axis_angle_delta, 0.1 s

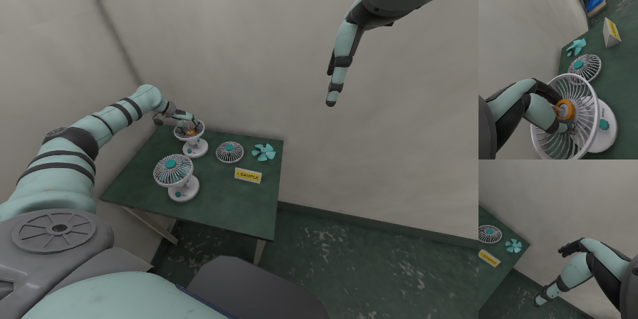R 405 -2 467, 0 0 -100, 100 0 0, 81, tips 13 -10 103, 18 89 104, 3 90 105. L 554 462 114, -1 1 -100, -72 70 1, 39, tips 13 -12 105, 17 -63 105, 3 -63 105. Base. Camera 118 33 593, 58 26 -77, 37 -93 -4

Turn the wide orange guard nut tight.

right position: 0.0 0.0 0.0
left position: 0.0 -0.1 0.0; rotation: 0.00 0.00 1.00 24.5; gripper: 4.2; thumb: 0.1 0.1 0.0; index: 0.0 -0.2 0.0; middle: 0.0 -0.3 0.0
base: 0.0 0.0 0.0
